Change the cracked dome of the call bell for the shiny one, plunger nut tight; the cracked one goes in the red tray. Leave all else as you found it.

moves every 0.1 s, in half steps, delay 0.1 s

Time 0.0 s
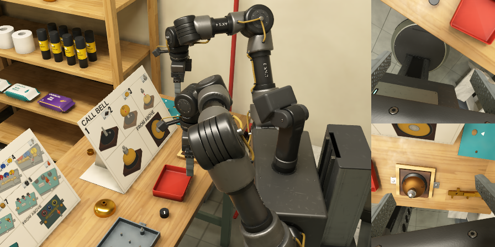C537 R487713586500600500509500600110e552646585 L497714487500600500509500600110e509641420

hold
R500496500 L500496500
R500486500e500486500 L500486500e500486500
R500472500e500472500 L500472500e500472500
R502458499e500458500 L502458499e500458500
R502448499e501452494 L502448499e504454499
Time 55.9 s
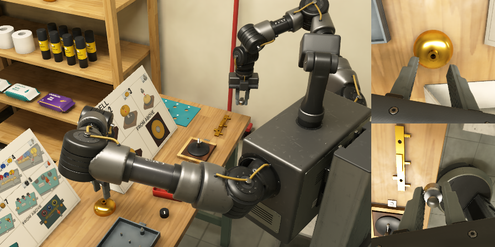C537 R548738600500600500600500495023e606647606 L424753493500600500427500568040e433663436

L501538502
L501550502
L500548503
L500534500
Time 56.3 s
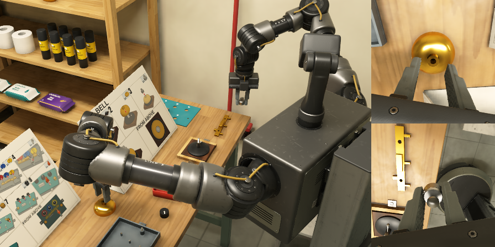C537 R548738600500600500600500495023e606647606 L425759493500600500427500568034e432666437

L500520500
hold
hold
hold
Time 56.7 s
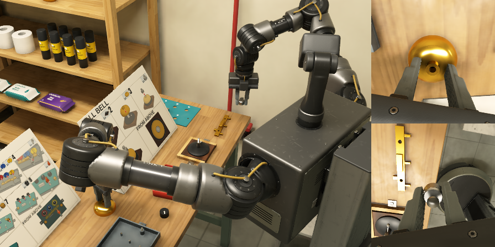C537 R548738600500600500600500495023e606647606 L424764493500600500427500568034e431669438

L500500500500500500466
hold
hold
hold
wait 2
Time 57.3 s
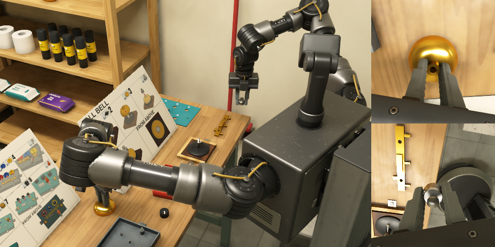C537 R548738600500600500600500495023e606647606 L424764493500600500427500568017e431669438

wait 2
L502474499
L503446500
L508424504e512452495
L522418508e514448499
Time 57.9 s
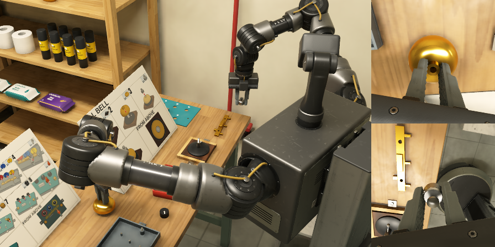C537 R548738600500600500600500495023e606647606 L425758493500600501427500568017e433664436

L549432519e514456511
L575454532e514468530
L592478543e514478548
L597490552
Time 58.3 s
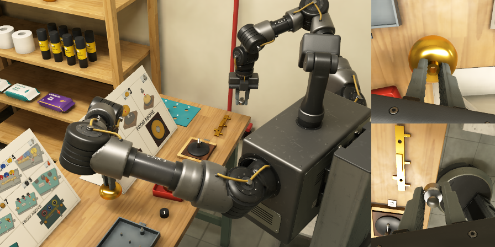C537 R548738600500600500600500495023e606647606 L435746498499600500427499568017e435657441

L599496561
L594498568
L589496574
L585496578
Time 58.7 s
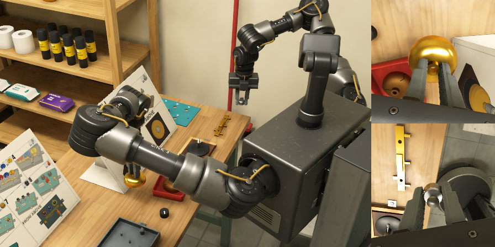C537 R548738600500600500600500495023e606647606 L454745510500600500427500568017e439656457

L583494582e543492597
L580494582e550492596
L580494582e555492592
L578494583
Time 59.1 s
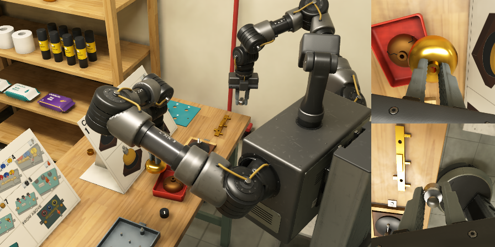C537 R548738600500600500600500495023e606647606 L471744527500600500427500568017e449654476

L580494585
L578494583
L578494583
L580494585
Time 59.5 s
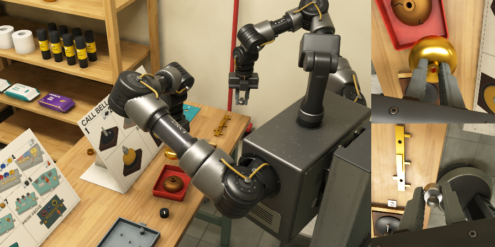C537 R548738600500600500600500495023e606647606 L484744541500600500427500568017e458654489

L577494582
L573496577
L558510561
L540526542
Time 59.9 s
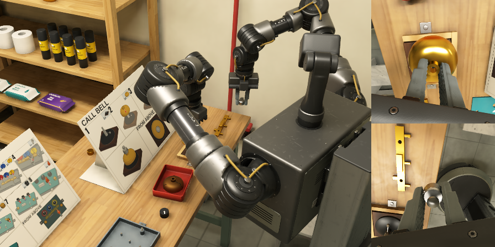C537 R548738600500600500600500495023e606647606 L501743560500600500427500568017e478657507

L521538522
L508536509
L501524502
hold
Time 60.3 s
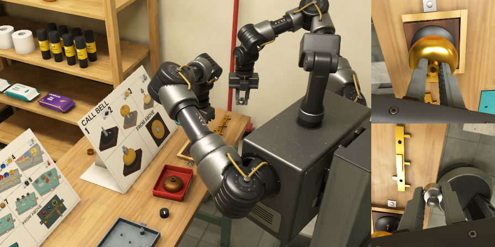C537 R548738600500600500600500495023e606647606 L505749564500600500427500568017e481661510

hold
hold
L499502498
L497504497
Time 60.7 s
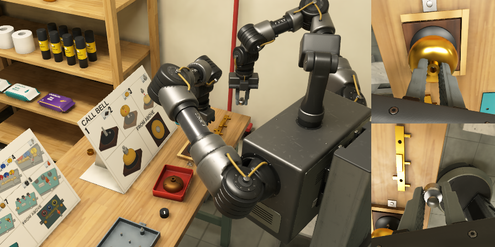C537 R548738600500600500600500495023e606647606 L505750564500600500427500568017e481662510

L499508498
L499510498
L500514500
L500516500
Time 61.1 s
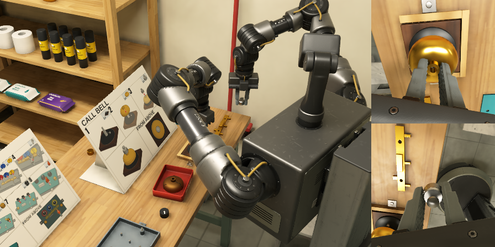C537 R548738600500600500600500495023e606647606 L505752564500600500427500568017e481663510

L502518499
L502516499
L500514500
L500510500
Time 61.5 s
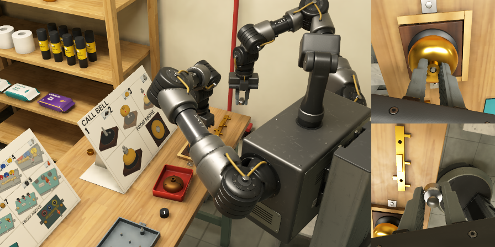C537 R548738600500600500600500495023e606647606 L505756564500600500427500568017e480666511

hold
hold
L499500498
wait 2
L500502500500500500519
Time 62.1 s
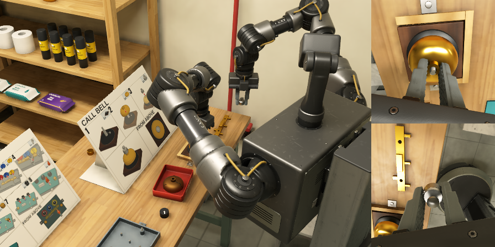C537 R548738600500600500600500495023e606647606 L505757564500600500427500568017e480666511

hold
hold
L500500500
hold
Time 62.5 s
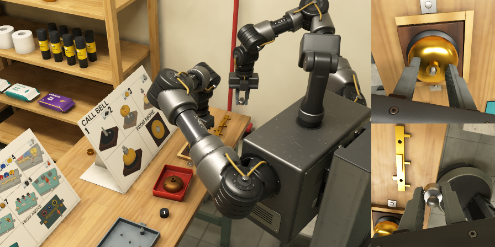C537 R548738600500600500600500495023e606647606 L505757564500600500427500568036e480666511

hold
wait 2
L500474500
R497500497500498500500 L497452497
R482502484500492500500 L485440481
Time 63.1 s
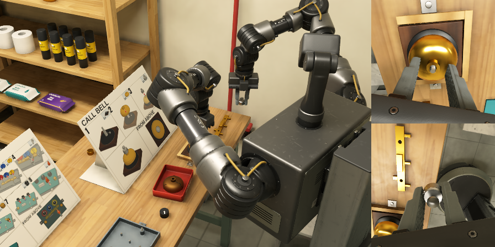C537 R548739600500600500600500495023e605647606 L505752564500600500427500568036e480663510

R462504466500484500500 L470448460
R437506448500478500500 L447462438
R420508437500476500500 L430476421
R412510430500476500500 L421484410e418474422
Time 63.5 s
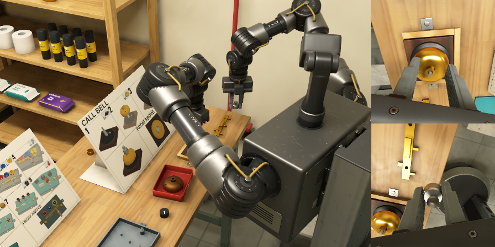C537 R540740593500600500600500507023e598646605 L498745555500600501427499568036e473658504

R413512429500478500500 L421486410
R416512429500478500500 L424484410
R416512429500476500500e407502452 L425484409
R415510430501476502500e410502447 L424484410e445474408
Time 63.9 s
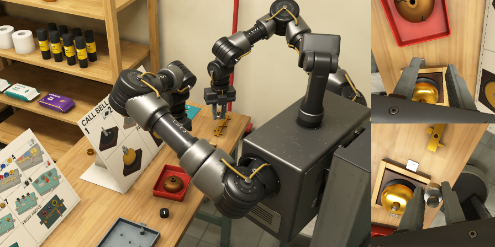C537 R520742577501600500597499524023e574647595 L481741535500600501427499568036e454652483

R417512431501476502500e414508446 L424484410e457466406
R432522442498478501500e428516456 L435486424e467472419
R450534458498478501500e445524468 L452490441
R472540479498478501500 L475494469
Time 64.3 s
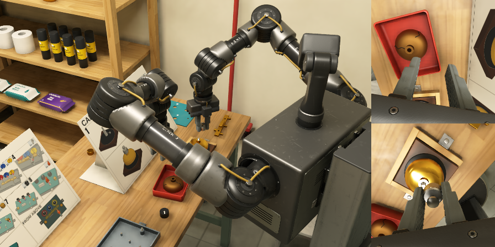C537 R507746566501600500593499538023e561649588 L468739521500600501427499568036e447648468

R488538492500478500500 L491496489
R498522501501486502500 L500498500
hold
hold
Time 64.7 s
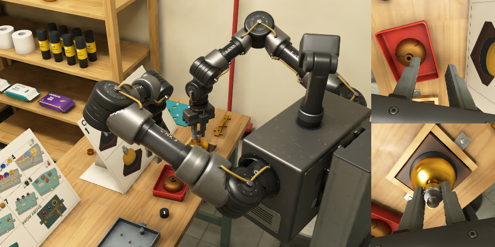C537 R505752564500600501587500549023e556653585 L466738518500600500427500568036e446648464

hold
hold
R500504500
R502506499
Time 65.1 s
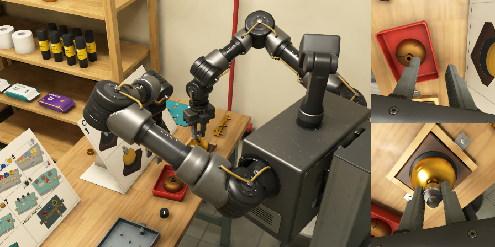C537 R505752564500600501587500549023e556653585 L466738518500600500427500568036e446648464

R502508499
R500508500 L500500500
R500510500
R500508500
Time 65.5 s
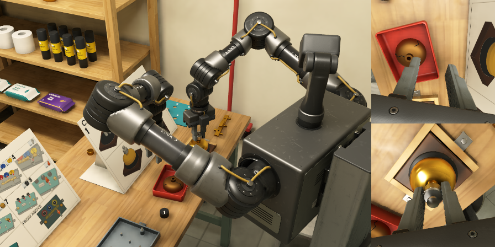C537 R505754564500600501587500549023e555654585 L466738518500600500427500568036e446648464

R500506500
hold
hold
hold
R500504500500546500500
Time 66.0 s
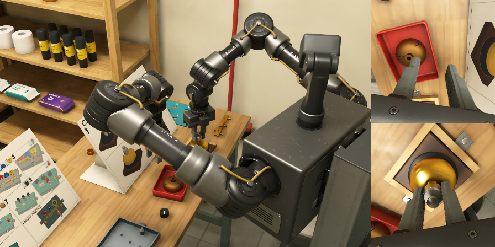C537 R505754564500600501587500549023e555655585 L466738518500600500427500568036e446648464

R500504500500592500500
R500504500498620501500
R500504500498620501500
R500504500500622500500
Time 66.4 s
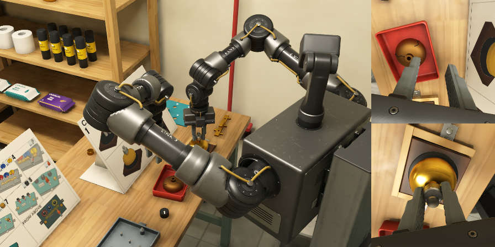C537 R505754564500600501600500501023e555658587 L466738518500600500427500568036e446648464

R500504500498624501500
R500504500498624501500
R500504500500622500500e500506503
R500504500500622500500e499498498
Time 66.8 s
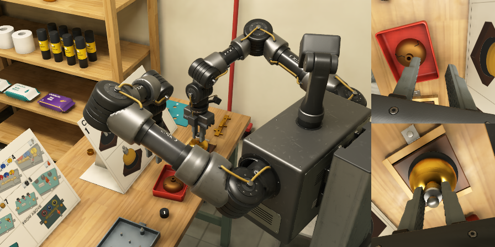C537 R505754564500600500568500427023e556663590 L466738518500600500427500568036e446648464

R500504500501622502500
R500504500501624502500e501502502
R500504500501624502500
R500504500501622502500e498504501
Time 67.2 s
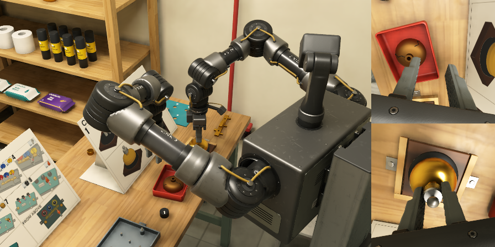C537 R505754564500600500481500402023e556663590 L466738518500600500427500568036e446648464

R500504500500622500500e500498500
R500504500500624500500
R500504500500622500500e500494497
R500504500500620500500
